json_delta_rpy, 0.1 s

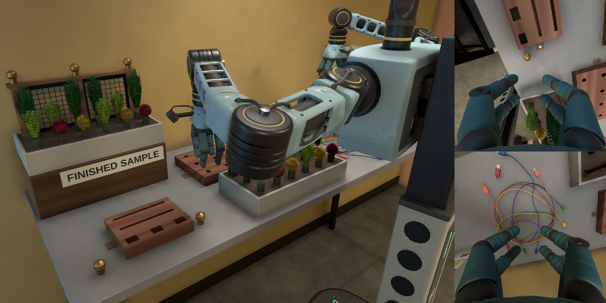R 362 -318 250, -1 1 -100, 42 91 0, 30, tips 19 -23 131, 19 23 131, -19 23 131, -19 -24 131. L 321 368 188, 1 -2 -100, 88 -47 1, 36, tips 18 26 131, 19 -26 131, -19 -25 131, -19 25 131. Base. Camera -248 900 552, 63 -66 -41, -73 -69 0

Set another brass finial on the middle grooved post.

{"left": {"position": {"x": 0.2, "y": 0.3, "z": -21.8}, "rotation": {"roll": 0.1, "pitch": -0.1, "yaw": 0.2}}}
